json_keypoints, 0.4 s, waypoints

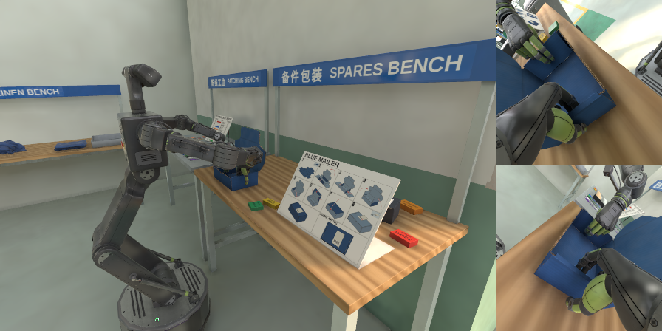R 480 -153 49, 7 14 -99, 1 99 14, 51, tips 15 14 124, 24 80 125, 7 80 125, -10 41 62, -22 39 60. L 476 86 32, 4 11 -99, 6 99 11, 4, tips 10 -31 124, 20 -49 122, 5 -49 120, -11 -46 60, -23 -43 50. Base. Camera -119 -1263 543, 47 83 -31, 86 -50 -3
{"right": {"points": [471.5, -169.4, 167.6, 479.8, -188.3, 44.2, 480.4, -117.8, 53.9], "thumb": [14.9, 13.8, 124.3], "index": [23.9, 79.7, 125.2], "middle": [6.5, 80.3, 125.1], "ring": [-10.0, 41.2, 61.8], "little": [-21.6, 38.6, 59.8]}, "left": {"points": [471.7, 73.2, 151.3, 476.9, 98.1, 33.4, 475.5, 74.8, 30.8], "thumb": [9.8, -30.8, 124.1], "index": [19.5, -49.4, 121.8], "middle": [4.9, -49.3, 120.2], "ring": [-11.2, -46.1, 60.0], "little": [-22.7, -42.7, 50.0]}, "base": [0.0, 0.0, 0.000]}

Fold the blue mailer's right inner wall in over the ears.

{"right": {"points": [475.2, -168.8, 153.5, 477.2, -184.3, 31.0, 478.1, -126.6, 37.5], "thumb": [14.9, 20.0, 124.3], "index": [23.9, 71.5, 125.2], "middle": [6.5, 72.1, 125.1], "ring": [-10.0, 40.4, 66.2], "little": [-21.1, 39.2, 59.6]}, "left": {"points": [472.3, 78.4, 144.0, 476.1, 99.7, 25.6, 475.0, 79.8, 23.7], "thumb": [12.9, -62.0, 111.5], "index": [19.8, -36.6, 115.0], "middle": [5.6, -45.8, 118.9], "ring": [-11.0, -45.7, 59.7], "little": [-21.7, -42.1, 51.1]}}
